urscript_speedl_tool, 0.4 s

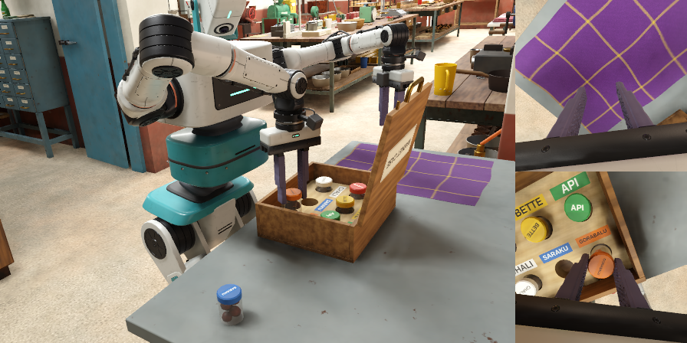R 52 442 915, 0 100 0, -91 0 -42, 42. L 375 395 1272, 0 100 0, 37 0 -93, 52. Base. Camera 538, -2 38 92, 100 6 0

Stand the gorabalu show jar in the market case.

speedl(in_tool([0.001, 0.000, 0.081, 0.00, -0.01, 0.00]), a=5) # right
rq_move(141) # right
speedl(in_tool([0.000, 0.000, 0.000, 0.00, 0.00, 0.00]), a=5) # left
rq_move(152) # left
set_base([0.000, 0.000, 0.000])
